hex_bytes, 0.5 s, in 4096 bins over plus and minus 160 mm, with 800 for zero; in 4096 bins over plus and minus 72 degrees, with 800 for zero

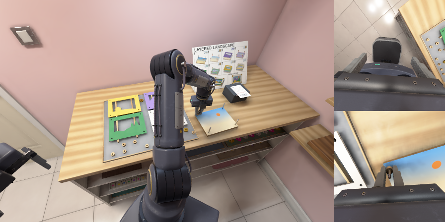R 187 648 575, 0 100 0, 100 0 10, 16. L -362 400 105, 0 100 0, 43 0 90, 110. Base. Head -64 48. Camera 691, 0 74 67, 100 0 0

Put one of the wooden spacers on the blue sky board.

7FC80088D8007FC7FEBE9800800800800800800000800800800800800
